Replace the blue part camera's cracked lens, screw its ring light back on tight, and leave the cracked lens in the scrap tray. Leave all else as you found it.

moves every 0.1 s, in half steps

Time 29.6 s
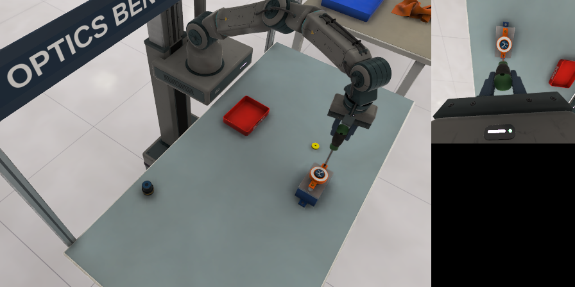C553 R595686402500600501409500542031e555639479

R500484498500564502500
R498494502500600500500
R502500500500614502500
R505500503500614502500e513510506
R502498502500614502500
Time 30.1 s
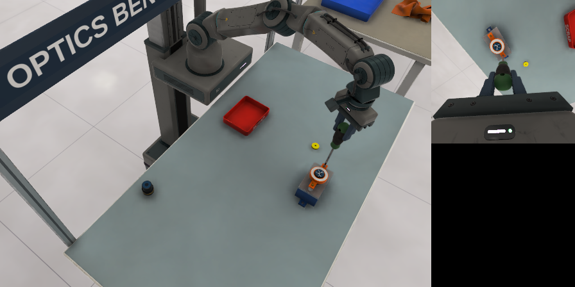C553 R596685402500600500465500593031e557641479

R496500499502614500500
R494498499502616500500
R500500498502616502500e509512505
R500500502500616502500
R500500500500614502500
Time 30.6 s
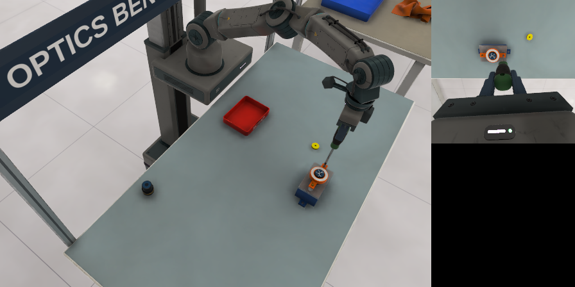C553 R596685401500600500559500581031e559642480

R498498500500616502500
R502498500500614502500e508516499
R502502498502614502500
R498500502500614500500
R494498501500616500500
